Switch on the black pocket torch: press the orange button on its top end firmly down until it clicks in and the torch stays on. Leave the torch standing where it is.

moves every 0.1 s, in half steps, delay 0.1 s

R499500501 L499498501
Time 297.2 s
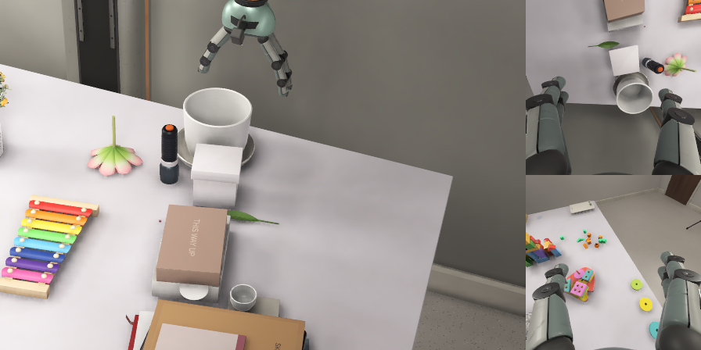C539 R303706632448550431420500560126t500425646i512574647m488574647e339668751 L507709572500600500404500530126t500575645i512426647m488426647e541615633

L496504501497502500500
L489512503494508503500e500504503
L482522505490514504500
L476534505485520505500
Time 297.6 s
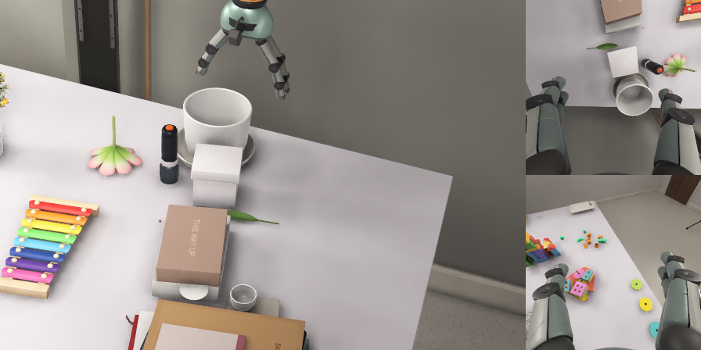C539 R303706632448550431420500560126t500425646i512574647m488574647e339668751 L505711572499600498406500533126t500575645i512426647m488426647e541616634

L470540505479524507500
R500498503 L469542503478524509500
L469542503476526508500
L469540501475524509500
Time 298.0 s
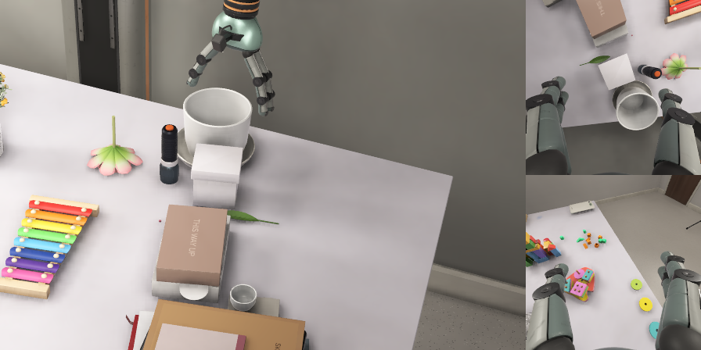C539 R303706632448550431420500560126t500425646i512574647m488574647e339668751 L500720572492598484412501548126t500575645i512426647m488426647e542620638

L472536503475524506500
L475534503473524505500
L476532505472522506500
L477530503472522506500
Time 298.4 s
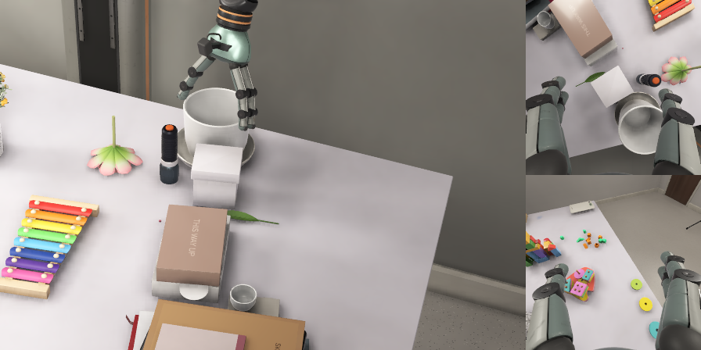C539 R303706632448550431420500560126t500425646i512574647m488574647e339668751 L494728572484594469422507562126t500575645i512426647m488426647e541633647

L480526503472520503500
L483522503473518502500
L487518504477514500500
L490514504480512500500
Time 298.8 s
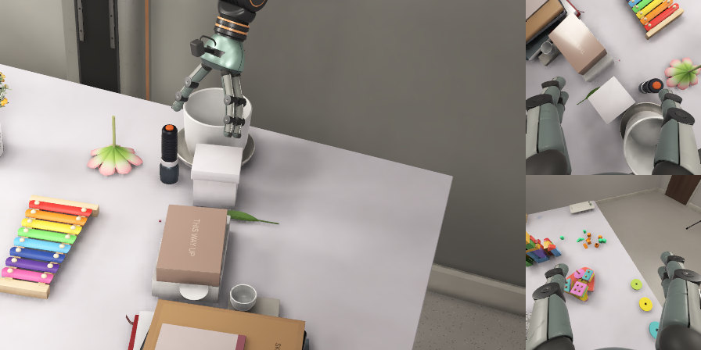C539 R303706632448550431420500560126t500425646i512574647m488574647e339668751 L490733572476585454431518570126t500575645i512426647m488426647e540641656

L493508502486508500500
L496504501492506500500
L496502501
hold
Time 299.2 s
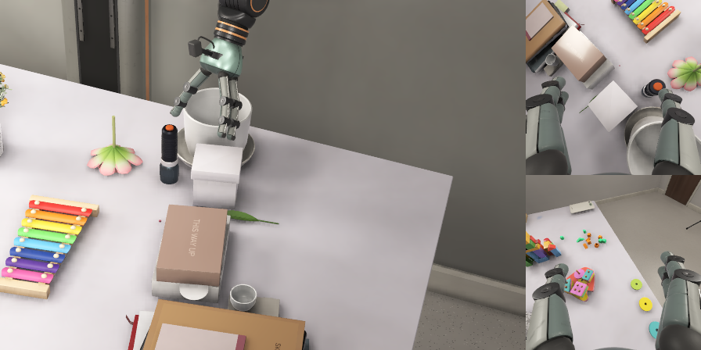C539 R303706632448550431420500560126t500425646i512574647m488574647e339668751 L489735572473581448435525572126t500575645i512426647m488426647e538645661

hold
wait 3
L499496501
hold
hold
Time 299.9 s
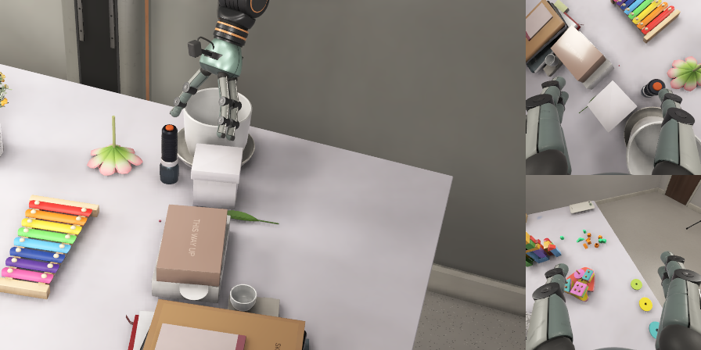C539 R303706632448550431420500560126t500425646i512574647m488574647e339668751 L489735572473581448435525572126t500575645i512426647m488426647e538645661

hold
L499500499
L494500494
L494500492
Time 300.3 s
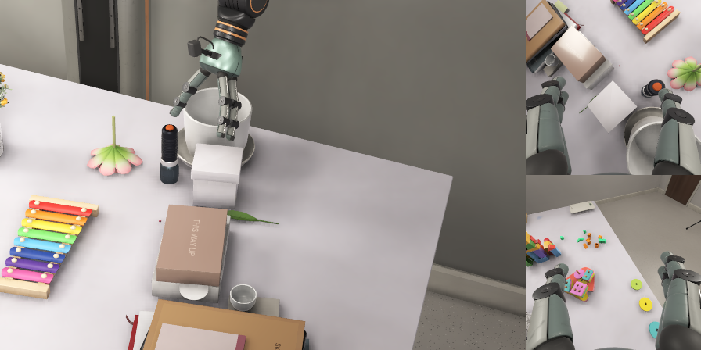C539 R303706632448550431420500560126t500425646i512574647m488574647e339668751 L488735572473581448435525572126t500575645i512426647m488426647e538645661

L493500490
L494502492
L494504492
L494504492
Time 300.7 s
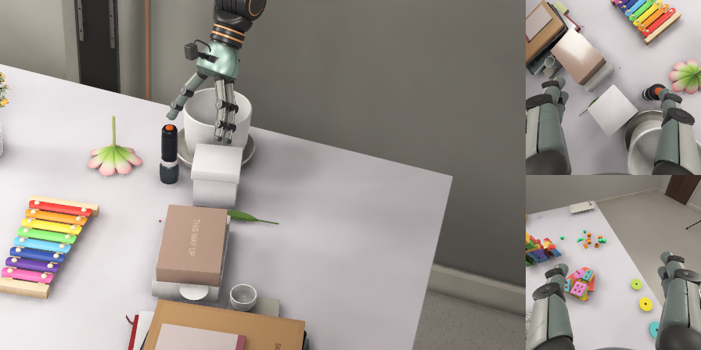C539 R303706632448550431420500560126t500425646i512574647m488574647e339668751 L487735570473581448435525572126t500575645i512426647m488426647e536649662

L494506492
L497508494
L499510499
L499508499
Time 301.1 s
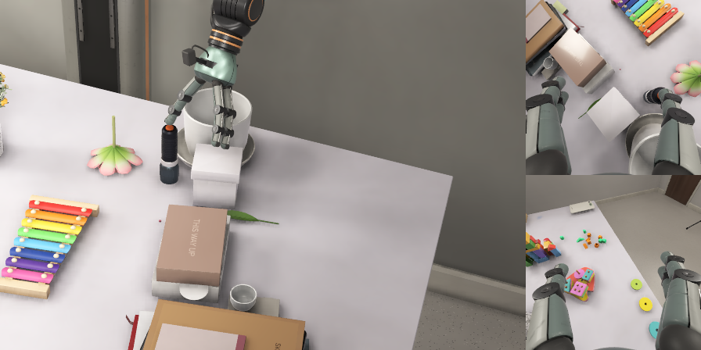C539 R303706632448550431420500560126t500425646i512574647m488574647e339668751 L486737568473581448435525572126t500575645i512426647m488426647e533654663

L499510501
L499510501
L500512503
L501514501499500499500
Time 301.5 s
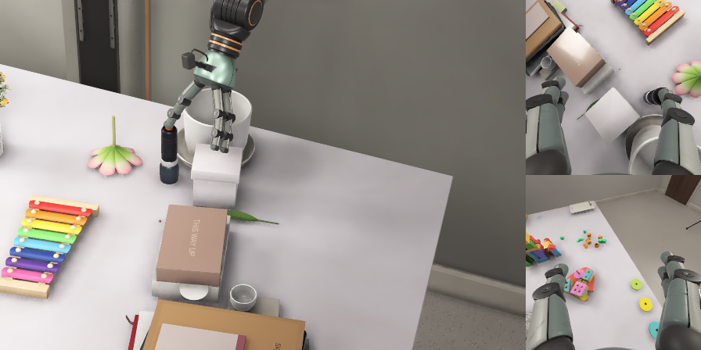C539 R303706632448550431420500560126t500425646i512574647m488574647e339668751 L486739568473581448435524572126t500575645i512426647m488426647e531656664

L501498501499500499500
hold
hold
hold
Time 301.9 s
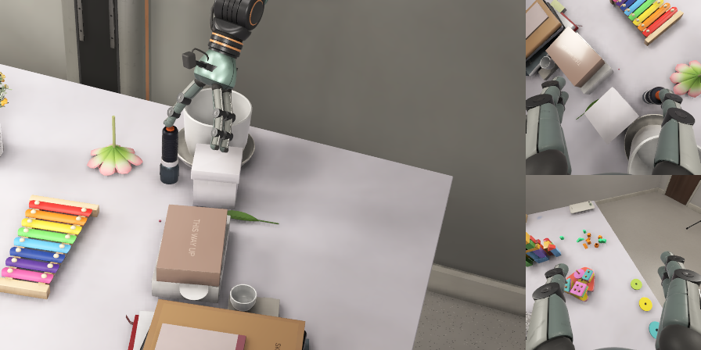C539 R303706632448550431420500560126t500425646i512574647m488574647e339668751 L486739568472581448435524572126t500576645i512426647m488426647e532656663

hold
hold
L500484500
L500466500
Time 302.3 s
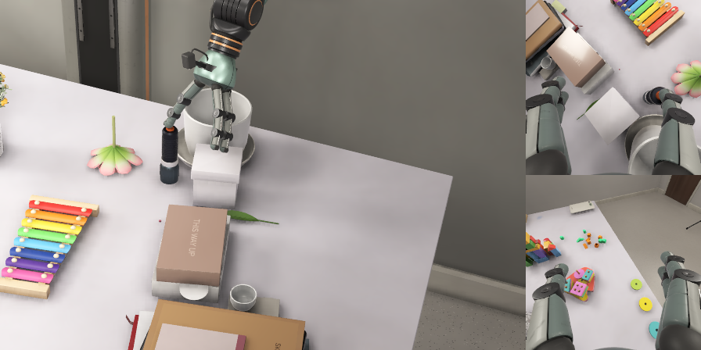C539 R303706632448550431420500560126t500425646i512574647m488574647e339668751 L486738568473581448435524572126t500576645i512426647m488426647e531656664

L494442497501500499500
L487426496503500497500
L477416492506500497500
L470416491507500496500
